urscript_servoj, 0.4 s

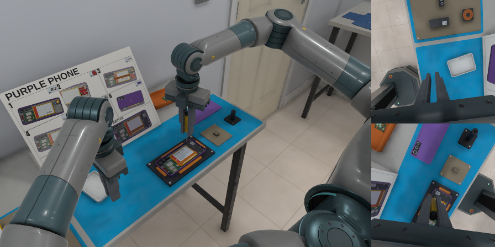R joints 104 9 -94 93 -77 87 -24, 559 57 927, 0 -1 -100, -95 -30 0, 14. L joints 101 64 -87 115 -80 99 -39, 513 372 940, 0 0 -100, 100 -2 0, 13. Torso joints 580. Base. Camera 83 537 1545, 53 -53 -66, -70 -71 0
servoj([1.8131, 0.1570, -1.6445, 1.6308, -1.3383, 1.5266, -0.4163]) # right
rq_move(227) # right
servoj([1.7683, 1.1234, -1.5234, 2.0154, -1.3993, 1.7352, -0.6855]) # left
rq_move(230) # left
set_torso([0.580])
set_base([0.000, 0.000, 0.0000])

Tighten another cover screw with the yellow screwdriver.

servoj([1.8716, 0.1534, -1.7406, 1.6425, -1.2882, 1.4292, 0.6252]) # right
rq_move(255) # right
servoj([1.7673, 1.1223, -1.5241, 2.0126, -1.4000, 1.7346, -0.6874]) # left
